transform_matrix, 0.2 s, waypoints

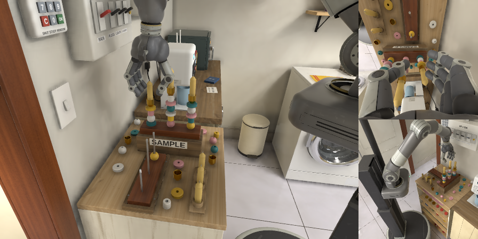R 544 332 292, 11 -1 -99, 80 60 8, 42, tips 0 -34 176, 30 31 178, 0 32 178, -30 31 178. Base. Camera -44 728 564, 65 -59 -48, -66 -75 2
matrix: -0.593 0.798 0.108 0.544 0.802 0.597 -0.006 0.332 -0.069 0.083 -0.994 0.292; gripper: 0.042; thumb: 0.000 -0.034 0.176; index: 0.030 0.031 0.178; middle: 0.000 0.032 0.178; ring: -0.030 0.031 0.178
base: 0.000 0.000 0.000

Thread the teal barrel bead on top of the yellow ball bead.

matrix: -0.343 0.938 0.053 0.575 0.939 0.344 -0.011 0.310 -0.029 0.045 -0.999 0.327; thumb: 0.000 -0.034 0.175; middle: 0.000 0.033 0.178
